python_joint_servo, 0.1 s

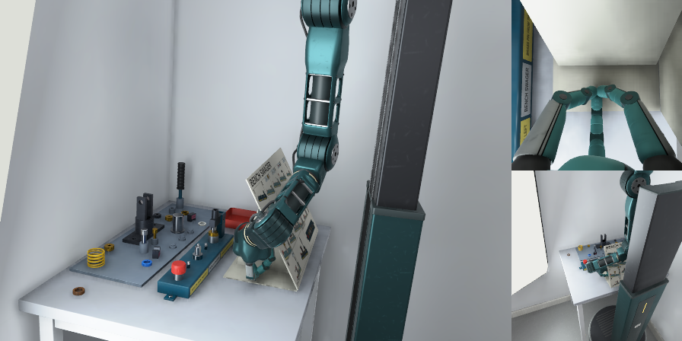R joints -72 -12 80 -47 -108 -82, 188 29 22, -4 -51 -86, -83 50 -26, 0, tips 0 -7 152, 7 4 153, -7 4 152. Torso joints 840. Base. Camera 43 1100 563, 15 -96 -25, -98 -17 8
arm.servo_j([-1.258, -0.211, 1.394, -0.819, -1.878, -1.423])
arm.gripper.move(0.000)
arm.move_thumb(0.000, -0.007, 0.152)
arm.move_index(0.007, 0.004, 0.153)
arm.move_middle(-0.007, 0.004, 0.152)
torso.move(0.840)
base.move(0.000, 0.000, 0.000)

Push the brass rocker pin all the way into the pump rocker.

arm.servo_j([-1.260, -0.238, 1.498, -0.834, -1.933, -1.480])
arm.move_thumb(0.000, -0.004, 0.151)
arm.move_index(0.003, 0.002, 0.150)
arm.move_middle(-0.004, 0.003, 0.150)
